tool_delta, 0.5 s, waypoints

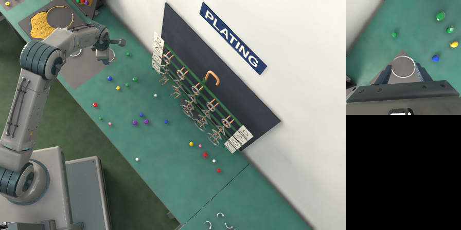R -156 1442 724, 8 99 10, 3 10 -99, 66. Base. Camera 1485, 9 95 30, 100 -9 0

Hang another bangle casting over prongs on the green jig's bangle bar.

R621623473550550503490 B500500500
